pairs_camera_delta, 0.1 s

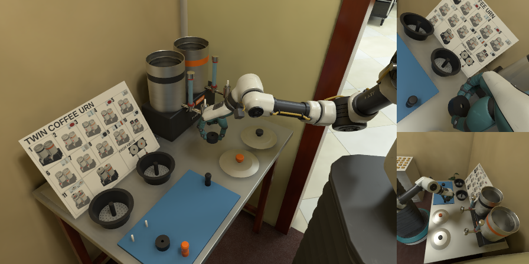R 48 13 1026, -1 77 64, -98 -15 16, 34, tips 15 21 124, 23 70 125, 6 71 125, -10 42 56, -22 42 51. Base. Camera 833, 1 -77 -64

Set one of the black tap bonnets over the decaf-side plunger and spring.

position x=+17 y=-55 z=+33 rotation rx=-0.2 ry=+13.0 rz=+10.2 grip=-14 thumb thumb_x=+1 thumb_y=+15 thumb_z=-3 index index_x=-1 index_y=-8 index_z=-2 middle middle_x=+0 middle_y=-8 middle_z=-2 ring ring_x=+0 ring_y=+0 ring_z=+0 little little_x=+1 little_y=-1 little_z=+1 | base forward=+0 left=+0 turn_left=+0.0
